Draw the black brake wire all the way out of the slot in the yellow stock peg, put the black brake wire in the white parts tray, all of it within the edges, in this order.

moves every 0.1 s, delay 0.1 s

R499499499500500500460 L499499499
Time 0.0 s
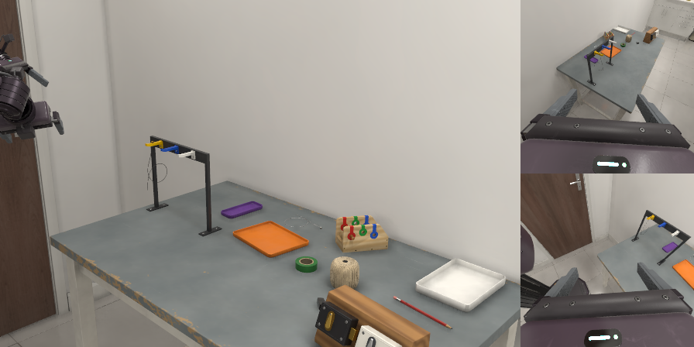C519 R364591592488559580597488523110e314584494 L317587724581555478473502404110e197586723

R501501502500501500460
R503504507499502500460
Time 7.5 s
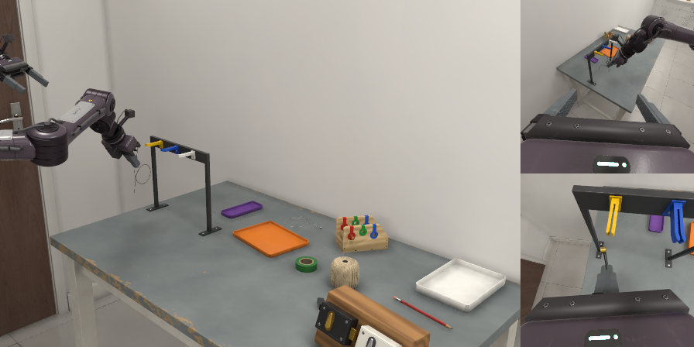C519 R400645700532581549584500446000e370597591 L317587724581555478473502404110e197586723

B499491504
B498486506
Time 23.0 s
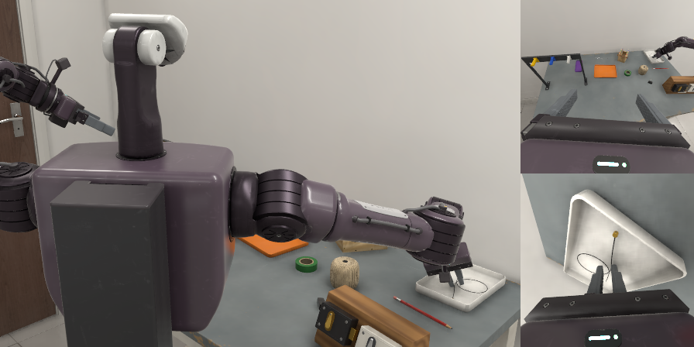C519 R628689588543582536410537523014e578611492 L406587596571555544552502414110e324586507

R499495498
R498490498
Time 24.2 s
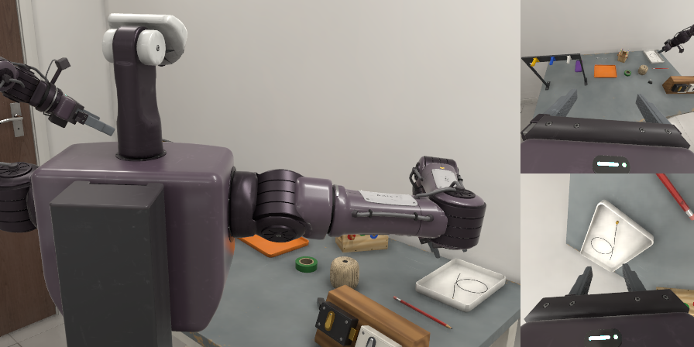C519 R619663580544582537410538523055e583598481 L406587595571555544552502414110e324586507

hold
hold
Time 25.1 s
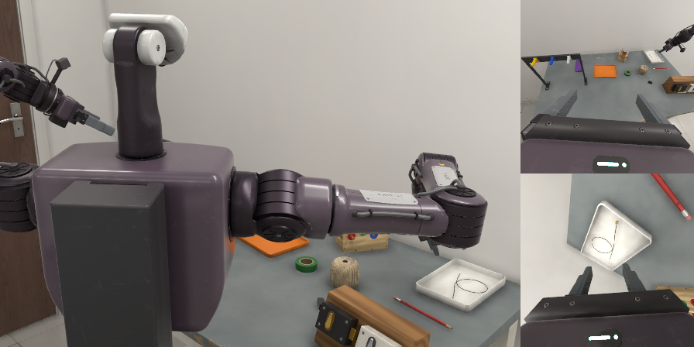C519 R618662580544582536410537523055e583597480 L406587595571555544552502414110e324586507

done
